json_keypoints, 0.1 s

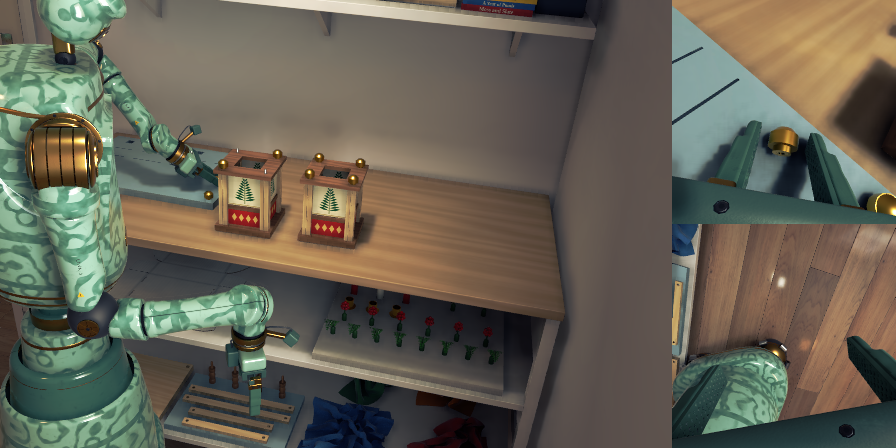R 371 -297 681, 0 0 -100, 0 -100 0, 110. L 410 450 820, 77 2 -64, 2 -100 0, 42. Base. Camera 180 -1328 1625, 29 84 -47, 95 -29 6
{"right": {"points": [370.6, -296.8, 800.6, 370.5, -231.8, 680.6, 370.5, -361.8, 680.6]}, "left": {"points": [318.1, 448.4, 896.2, 411.2, 419.5, 819.7, 409.7, 481.1, 819.4]}, "base": [0.0, 0.0, 0.000]}

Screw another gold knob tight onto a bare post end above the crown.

{"right": {"points": [370.6, -296.8, 800.5, 370.6, -231.8, 680.6, 370.6, -361.8, 680.5]}, "left": {"points": [318.1, 448.2, 897.1, 410.8, 419.9, 819.9, 409.1, 481.4, 819.8]}, "base": [-0.1, 0.0, 0.000]}
